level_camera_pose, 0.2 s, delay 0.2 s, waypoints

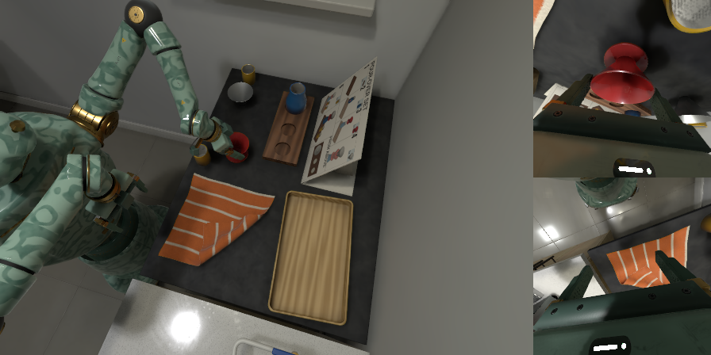R -377 720 256, 0 100 0, 38 0 92, 110. L -125 853 536, 45 87 19, -38 0 92, 98. Base. Camera 925, -2 90 43, 100 2 0
R406680314500600500538500592110 L469713384545587519462500592098 B500500500

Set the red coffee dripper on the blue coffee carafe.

L469712384546587518462500592092
